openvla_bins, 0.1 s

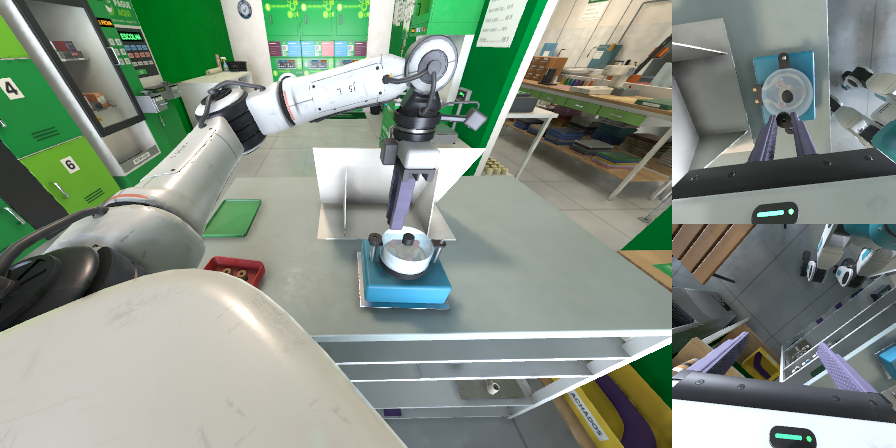R 466 216 28, 0 78 63, -67 -47 58, 128. L 121 -12 462, -1 78 62, 1 62 -78, 26. Base. Head 48 39. Camera 1324, 0 -78 -63

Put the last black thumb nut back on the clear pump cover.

128 128 128 128 128 128 255 145 130 127 129 118 118 35 128 128 128 128 128
